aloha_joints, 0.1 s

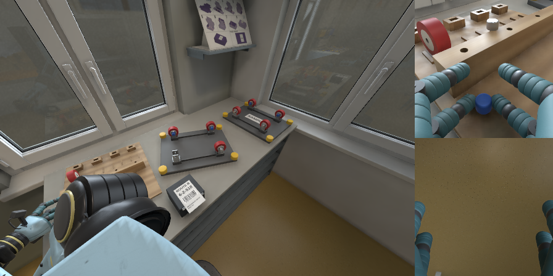R joints 53 92 -121 132 32 -45 56, 172 -338 573, 1 0 -100, 99 16 1, 112, tips 19 -66 131, 19 66 131, -19 66 131, -19 -66 131. L joints -42 0 105 64 114 -80 -8, -103 636 705, 78 55 -31, 57 -82 0, 27, tips 18 22 131, 19 -22 131, -19 -15 130, -19 15 130. Torso joints 557. Base. Head 44 41. Camera 110 59 1266, 54 53 -65, 70 -72 0
[-0.737, 0.002, 1.825, 1.114, 1.997, -1.402, -0.131, 0.24, 0.018, 0.022, 0.131, 0.019, -0.022, 0.131, -0.019, -0.015, 0.130, -0.019, 0.015, 0.130, 0.925, 1.609, -2.105, 2.299, 0.560, -0.785, 0.973, 1.00, 0.019, -0.066, 0.131, 0.019, 0.066, 0.131, -0.019, 0.066, 0.131, -0.019, -0.066, 0.131, 0.557, 0.000, 0.000, 0.000, 0.769, 0.712]

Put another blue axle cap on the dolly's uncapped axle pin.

[-0.751, -0.078, 1.784, 1.347, 1.964, -1.364, 0.061, 0.25, 0.018, 0.022, 0.131, 0.019, -0.022, 0.131, -0.019, -0.005, 0.126, -0.019, 0.004, 0.126, 0.925, 1.609, -2.105, 2.298, 0.560, -0.785, 0.973, 1.00, 0.019, -0.066, 0.131, 0.019, 0.066, 0.131, -0.019, 0.066, 0.131, -0.019, -0.066, 0.131, 0.557, 0.000, 0.000, 0.000, 0.766, 0.714]
